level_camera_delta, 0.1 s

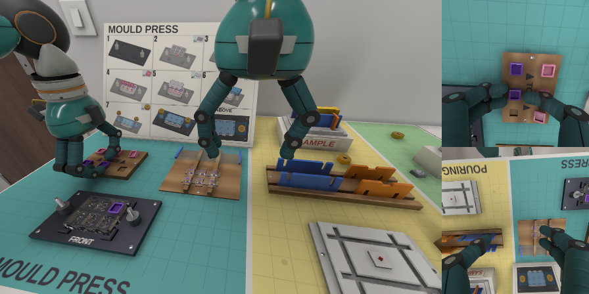R 39 123 182, 0 100 0, -99 0 14, 79, tips 0 -49 145, 12 47 147, -12 47 147. L -245 229 263, -1 100 0, 15 0 99, 22, tips 0 20 129, 12 -19 131, -12 -19 131. Base. Head -12 34. Camera 241, 0 57 82, 100 0 0

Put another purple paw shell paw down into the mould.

R500500500500500500501t500500500i500500500m500500500 L500501500500500500493t500495501i500505500m500505500 B500500500
